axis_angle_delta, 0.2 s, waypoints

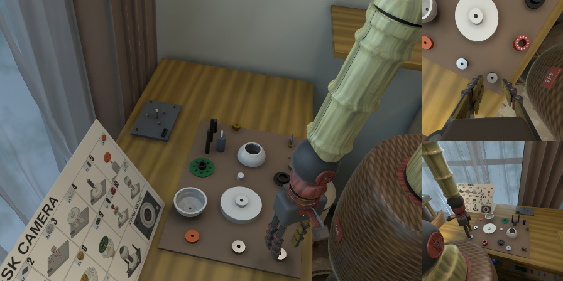R 343 65 71, 0 -2 -100, -93 -38 1, 46. Camera 541 537 829, -2 -72 -69, -100 -4 6

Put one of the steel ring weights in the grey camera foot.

position: -0.1 0.0 -1.5; rotation: 0.82 -0.52 -0.24 0.7
